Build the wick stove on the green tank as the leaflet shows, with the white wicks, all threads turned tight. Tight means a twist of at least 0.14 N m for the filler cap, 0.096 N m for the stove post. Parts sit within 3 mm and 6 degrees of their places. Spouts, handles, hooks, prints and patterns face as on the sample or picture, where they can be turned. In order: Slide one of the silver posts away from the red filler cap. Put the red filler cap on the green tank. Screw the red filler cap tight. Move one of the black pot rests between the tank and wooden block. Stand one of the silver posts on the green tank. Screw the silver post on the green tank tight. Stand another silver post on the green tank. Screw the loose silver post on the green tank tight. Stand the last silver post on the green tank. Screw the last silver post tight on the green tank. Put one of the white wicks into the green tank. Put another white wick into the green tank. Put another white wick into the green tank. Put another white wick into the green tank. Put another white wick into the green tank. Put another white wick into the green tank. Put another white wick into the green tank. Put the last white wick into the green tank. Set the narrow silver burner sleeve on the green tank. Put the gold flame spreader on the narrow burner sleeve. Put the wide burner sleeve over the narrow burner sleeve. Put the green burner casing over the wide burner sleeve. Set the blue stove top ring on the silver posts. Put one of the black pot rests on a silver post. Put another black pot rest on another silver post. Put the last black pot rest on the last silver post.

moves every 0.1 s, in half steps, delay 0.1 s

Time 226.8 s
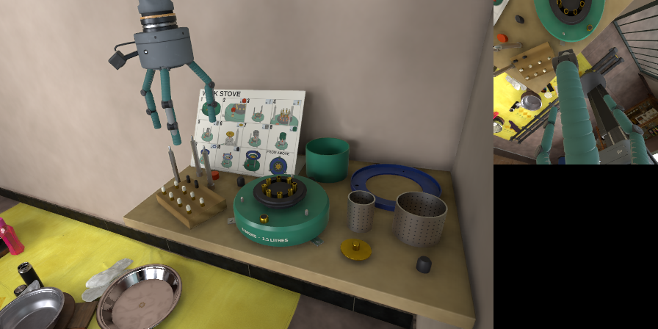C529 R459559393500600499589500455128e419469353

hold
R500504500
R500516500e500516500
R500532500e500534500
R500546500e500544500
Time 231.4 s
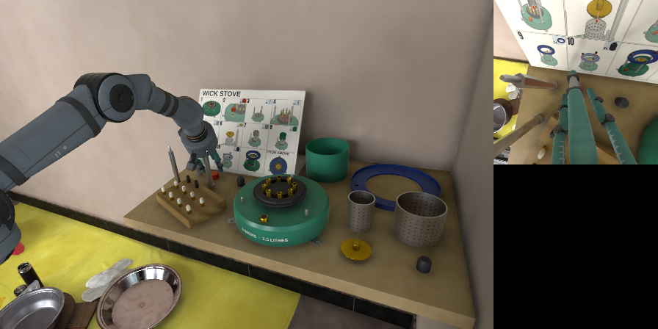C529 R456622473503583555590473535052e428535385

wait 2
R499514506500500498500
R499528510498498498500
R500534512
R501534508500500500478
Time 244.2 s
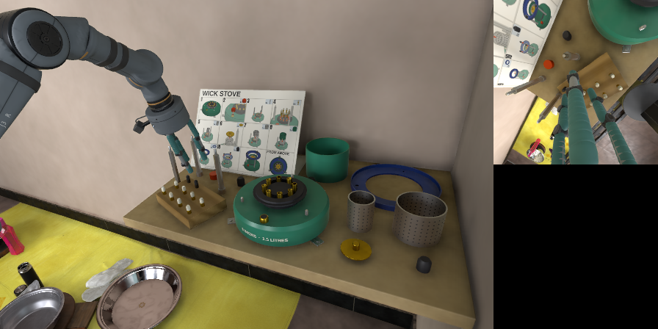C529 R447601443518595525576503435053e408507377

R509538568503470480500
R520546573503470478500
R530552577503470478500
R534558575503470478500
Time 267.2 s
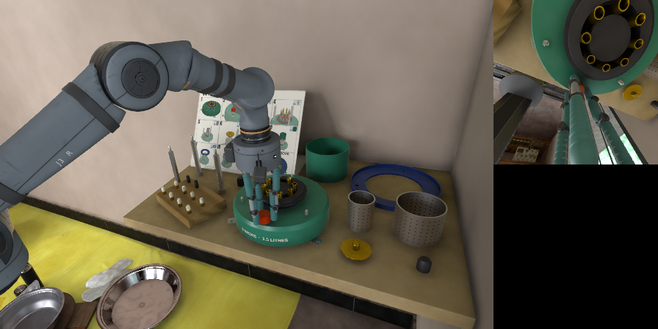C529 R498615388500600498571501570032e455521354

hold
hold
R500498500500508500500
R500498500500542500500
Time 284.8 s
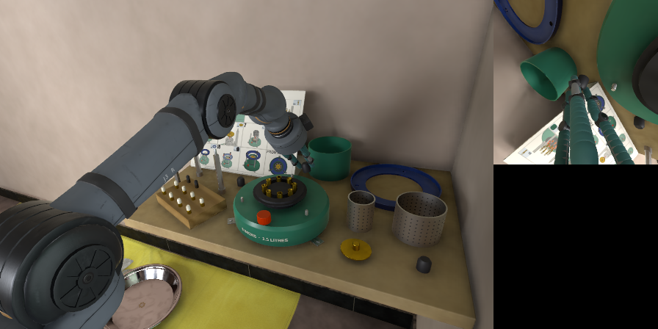C529 R531612448538579549489556418030e478539362

R437458485451416443500
R438466483449416445500
R440474482449416447500
R444478480447416446500
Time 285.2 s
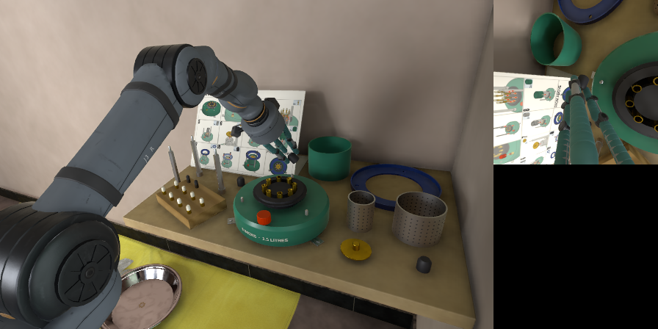C529 R518603445541579545558516420030e468525361

R444482478447416448500
R445486476446416450500
R447490473444414450500
R449494473444414450500
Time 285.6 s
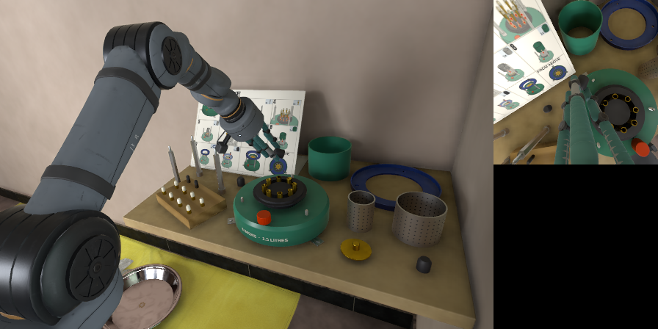C529 R505599440545580540589458484030e459515358

R449498471444416452500
R449500471442416454500
R450502469441416456500
R452506467441416456500
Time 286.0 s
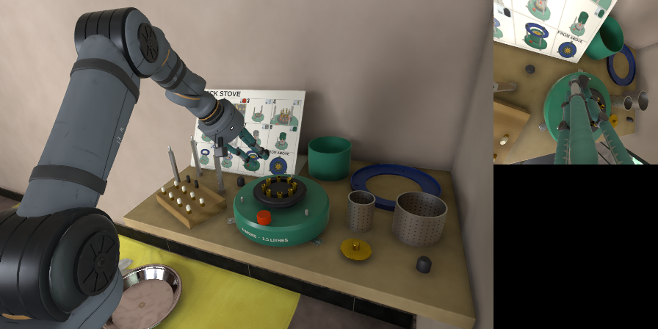C529 R495599435548580537564440548030e453511357

R454510465441414458500
R455514463439416459500
R457516460437416459500
R457518460437416459500
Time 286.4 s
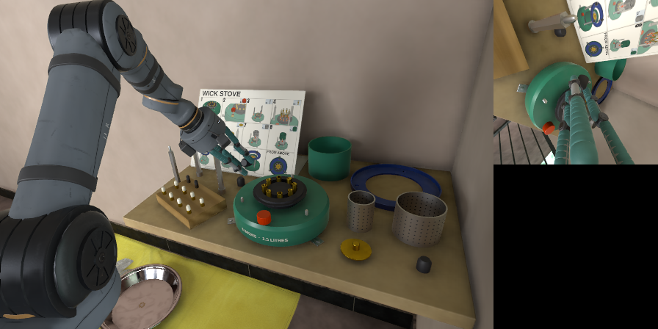C529 R485601427551580532500463593030e446508355

R457522458437416461500
R460526456436416463500
R462530452434416465500
R462536450434416467500
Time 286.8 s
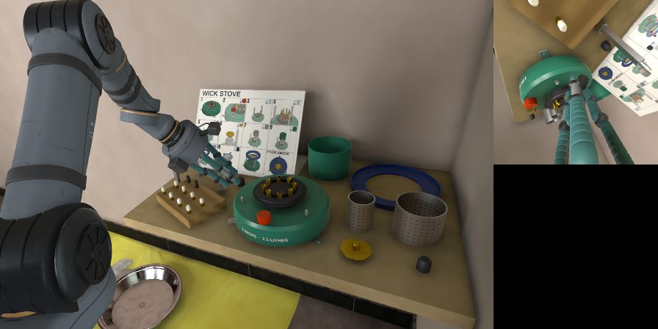C529 R477606418554579527439515578030e439507354

R465540449434416467500
R469544447434418469500
R471548448435424471500
R478548455448438479500
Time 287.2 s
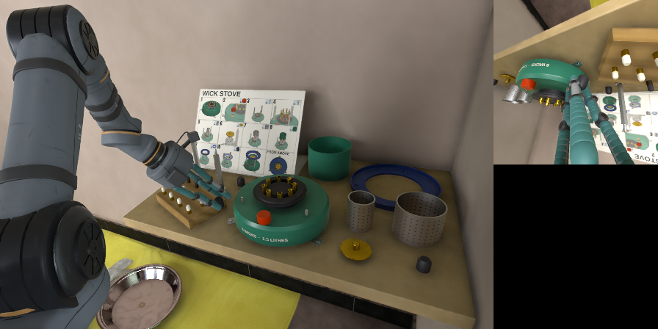C529 R469615407558578523418557512030e432508355

R485544466462454485500
R493538481479474493500
R497532494492492497500
R500518498498500500500
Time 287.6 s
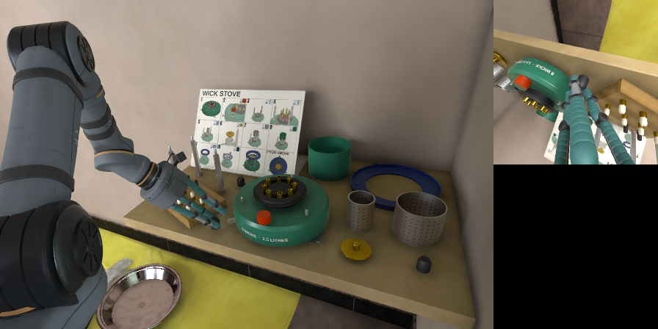C529 R466624401559578521426563474030e428513358

hold
hold
hold
hold
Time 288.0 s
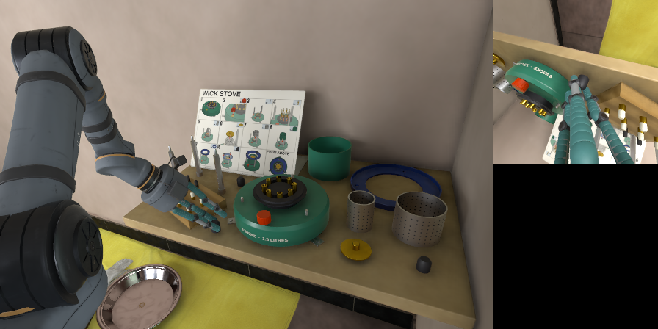C529 R466625401559578521426562474030e427515359

hold
R500500500
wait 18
R500502500
R500504500502500498500
R500506502
R500508500
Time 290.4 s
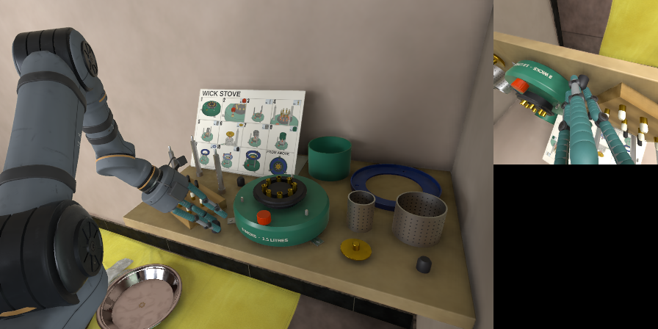C529 R466626401559578521427563474030e427515360

R500506500
hold
hold
hold
hold
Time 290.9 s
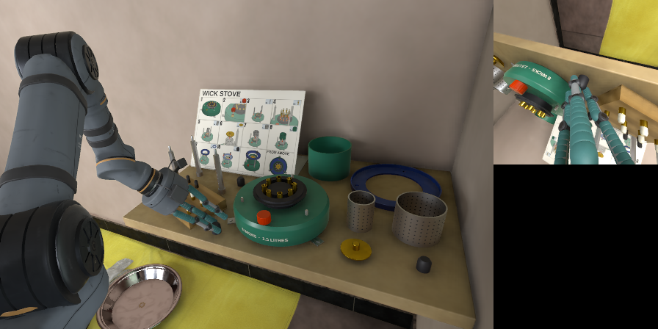C529 R466627401560577521427563475030e427516360

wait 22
R500500500500500500510
R500500500500500500509
hold
hold
R500494500
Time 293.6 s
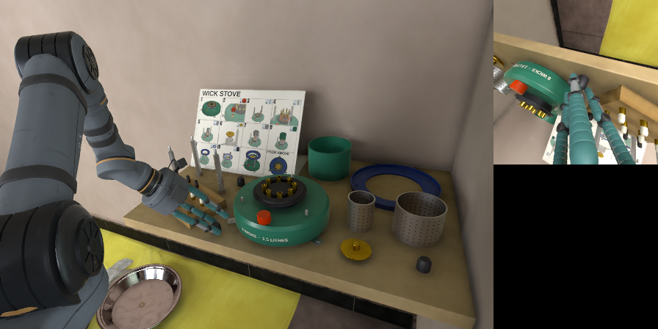C529 R466627401560577521427563475039e427516360

R500480500
R500470500
R500470500
R500478498
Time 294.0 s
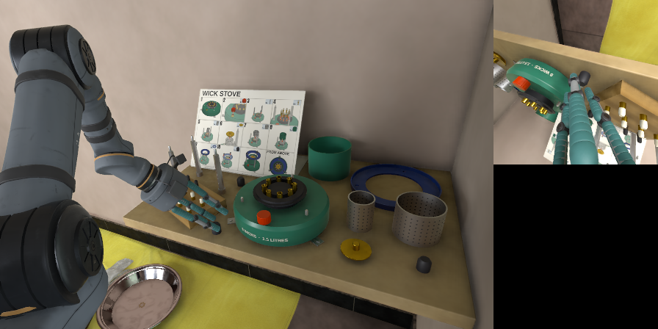C529 R466623401559577521427563475039e427513359

hold
hold
hold
hold
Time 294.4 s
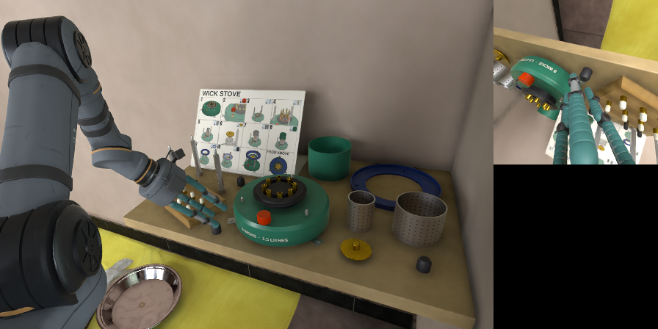C529 R466620401560577521427563475039e427511357

R500496500
R500484500e500484500
R500468500e500466500
R500454500e500454498
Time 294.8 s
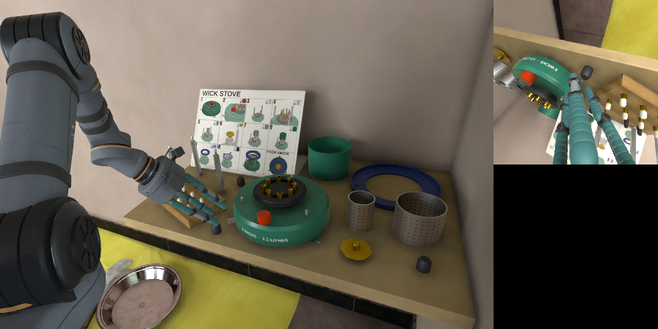C529 R466618401560577521427563475039e427510357

R500448500e501450494
R500452500e501454496
R500458502e500458500
R500464502e499462504
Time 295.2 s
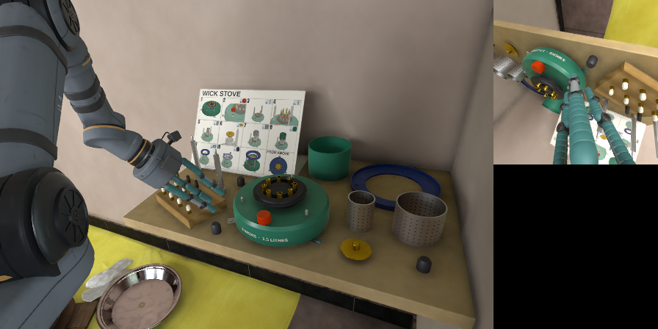C529 R466607400560577521427563475039e428500356

R500474500e499470508
hold
hold
hold
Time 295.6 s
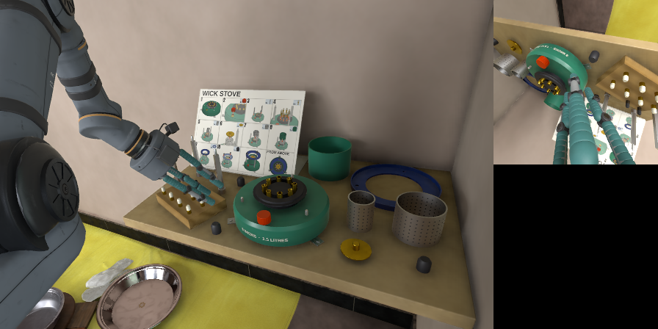C529 R466603401560577521427563475039e427494357

hold
R500498500
R501496504504504503496
R502492512513516512500
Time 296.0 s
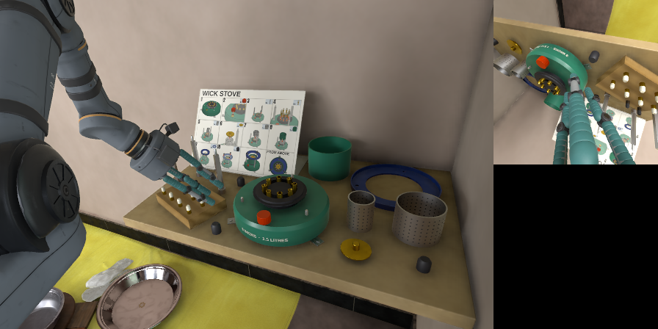C529 R466603401559577521427563475039e427494357

R505486523525532522500
R509480536540554536500
R510476548548570547500
R511474554549582553500
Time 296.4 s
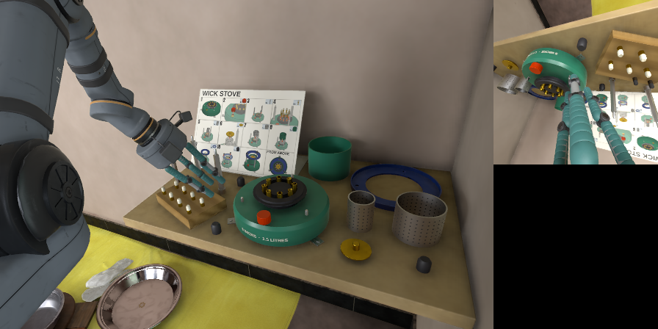C529 R467600407550583523414549513035e433491355

R511478554547588557500
R509482554542592558500
R507488549538592560500
R506494547534594561500
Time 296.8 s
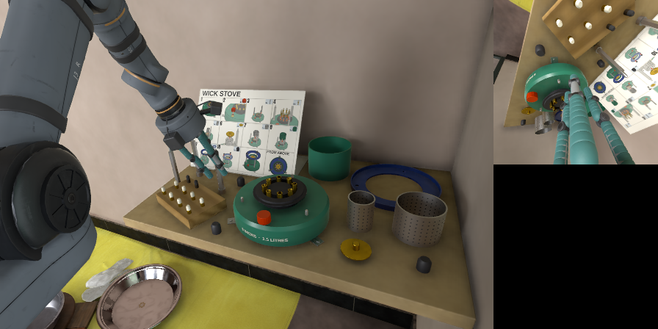C529 R469595418530592526435500576035e444489354

R506498543528594560500
R504504541524594562500
R503508539521594566500
R503514535515594567500
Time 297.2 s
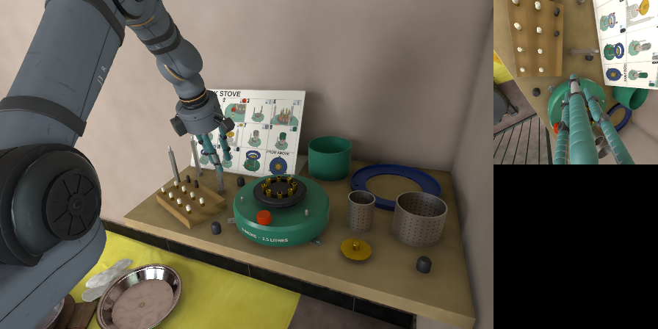C529 R471596428505594533518467592035e457494356

R504516531511594568500
R502520527504592571500
R503524523500590573500
R501526520496584570500
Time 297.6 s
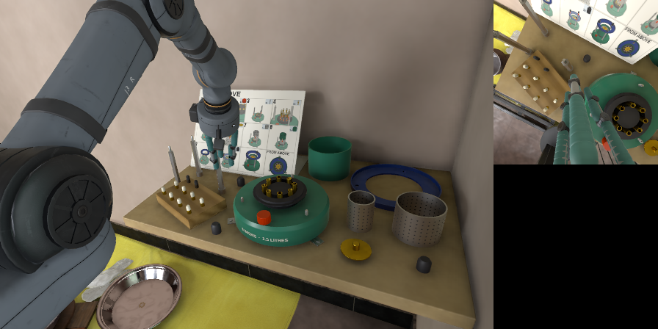C529 R472599434486591540579485560035e465499357

R502524514491572563500
R501520508491552549500
R499514504494532531500
R498508502498514516500
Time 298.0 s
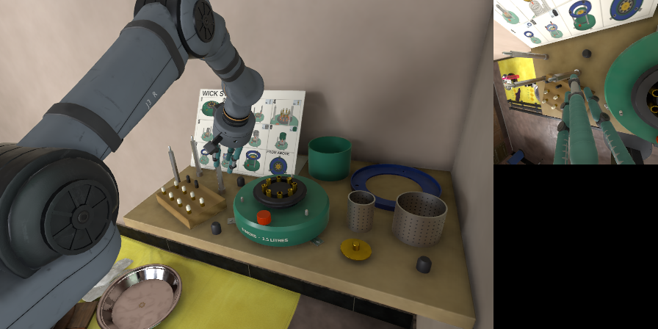C529 R472603437471584546596524516035e474507358

R498502500
R498500498500500500500
hold
hold
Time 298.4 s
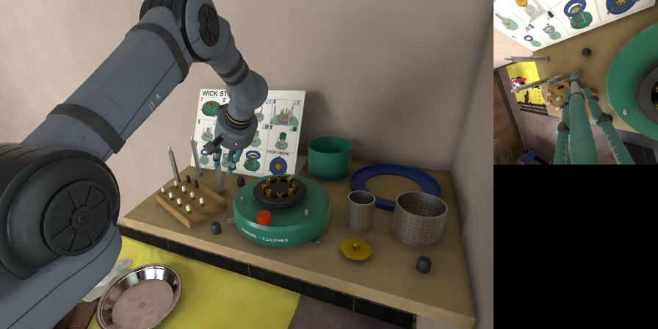C529 R472604437470583547595528512035e476508358

hold
hold
R490504513
R483508524500498502500
R478510531
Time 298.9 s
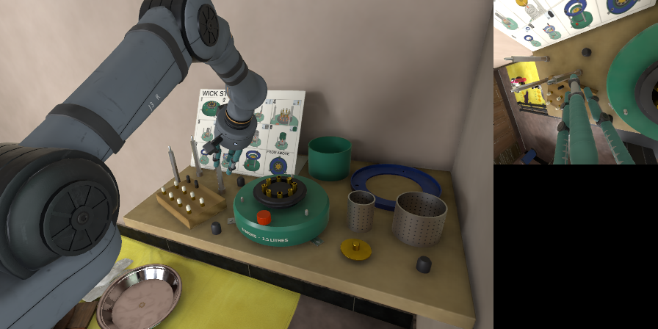C529 R472604438470583547595528512035e475509359

R480508530
R480506528
R485506524
R492504515
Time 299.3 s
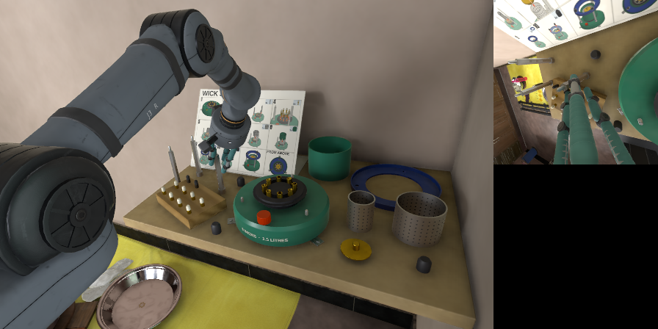C529 R467606444468583546595529513035e472515363

hold
hold
R500500498500500500476
hold
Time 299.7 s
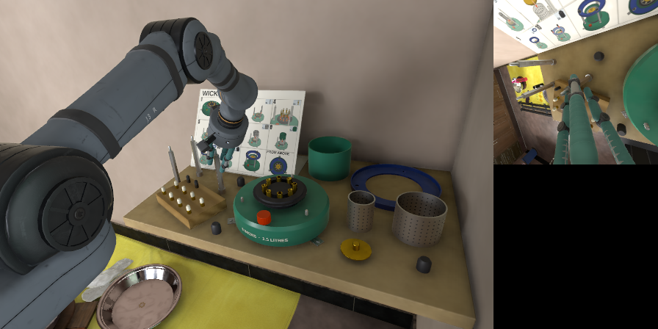C529 R466606446469583546595529513035e472516364

hold
hold
hold
hold
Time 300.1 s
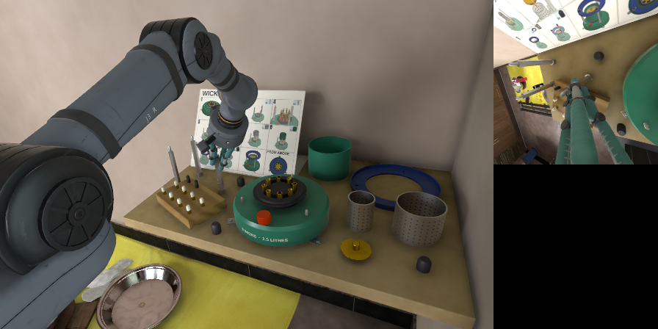C529 R466606446469583546595529513019e472516364

hold
hold
R500496500
R504484501
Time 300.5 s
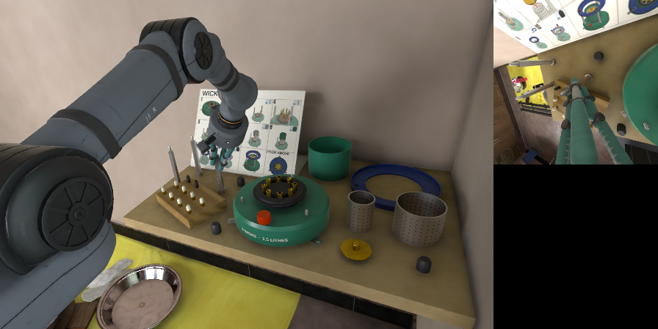C529 R466606446469583546595529513019e472516364

R510468499500502500500
R533454494500506500500
R556444491502508500500
R574444488502508502500
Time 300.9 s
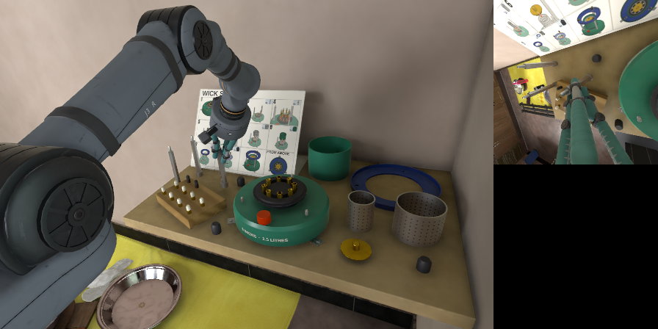C529 R471599445470583547595528510019e472513362

R585448485502510502500
R591456482502512502500
R594460481500512500500
R596466479500512500500
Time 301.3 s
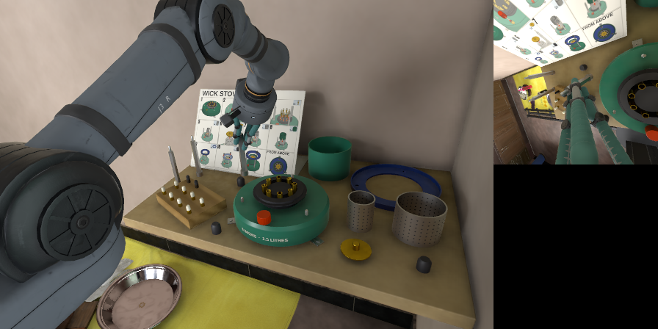C529 R489589442473582550595530503019e481509356

R596474477500514500500
R598482475500514500500
R594488475500512498500
R582496477498510498500
